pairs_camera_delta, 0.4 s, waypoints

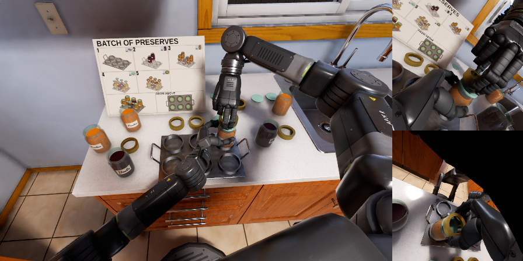R 105 -41 593, 0 64 76, -20 75 -63, 54, tips 14 11 124, 24 81 125, 6 80 125, -10 43 56, -22 42 51. L 102 4 644, 84 -18 51, 49 67 -56, 59, tips 15 -9 124, 24 -83 125, 6 -83 125, -10 -43 56, -22 -42 51. Base. Head -20 50. Camera 565, 0 -64 -76

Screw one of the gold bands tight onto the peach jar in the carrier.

R: position x=+2 y=+11 z=+12 rotation rx=-0.1 ry=-9.1 rz=-11.3 grip=-15 thumb thumb_x=+4 thumb_y=+35 thumb_z=-8 index index_x=-2 index_y=-18 index_z=-3 middle middle_x=+0 middle_y=-17 middle_z=-4 ring ring_x=+0 ring_y=+0 ring_z=+0 little little_x=+0 little_y=+0 little_z=+0 | L: position x=+0 y=+0 z=+0 grip=-15 thumb thumb_x=+3 thumb_y=-35 thumb_z=-7 index index_x=-1 index_y=+19 index_z=-3 middle middle_x=-1 middle_y=+16 middle_z=-3 ring ring_x=+0 ring_y=+0 ring_z=+0 little little_x=+0 little_y=+0 little_z=+0 | base forward=+0 left=+0 turn_left=+0.0
